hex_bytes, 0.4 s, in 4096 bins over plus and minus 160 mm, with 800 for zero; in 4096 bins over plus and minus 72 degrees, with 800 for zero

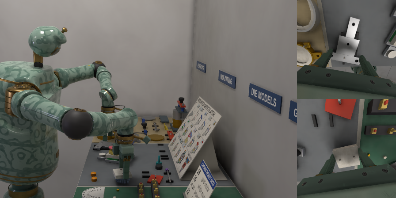R -81 533 1263, -2 100 0, 27 1 -96, 65. L -190 515 1665, 0 100 -1, -18 -1 -98, 81. Base. Camera 1426, 1 19 98, 100 -3 0

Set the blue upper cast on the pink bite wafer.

81F5C85357FE80389F7C18068038008007FF80A440800800800
